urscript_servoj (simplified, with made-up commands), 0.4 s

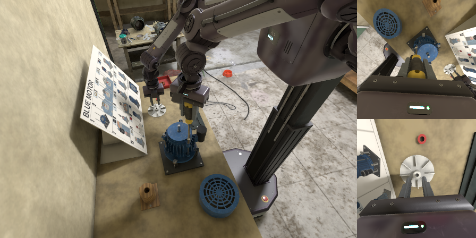R joints 74 36 -122 57 -48 9 30, 534 -337 65, 1 0 -100, -100 1 -1, 26. L joints 127 15 -129 108 -53 25 -135, 451 62 358, 1 0 -100, 73 -68 0, 32. Torso joints 911. Base. Camera 577 473 821, -14 -65 -75, -97 25 -3
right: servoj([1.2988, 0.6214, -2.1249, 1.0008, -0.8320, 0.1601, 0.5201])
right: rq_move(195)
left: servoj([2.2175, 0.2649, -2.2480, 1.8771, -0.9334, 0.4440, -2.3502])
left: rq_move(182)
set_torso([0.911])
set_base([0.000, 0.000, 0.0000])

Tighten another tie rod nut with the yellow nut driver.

right: servoj([1.2999, 0.6238, -2.1245, 1.0051, -0.8321, 0.1580, 0.5209])
left: servoj([2.1811, 0.2940, -2.1826, 1.8717, -1.0195, 0.4257, -1.9759])
left: rq_move(255)
set_base([0.000, 0.000, -0.0001])
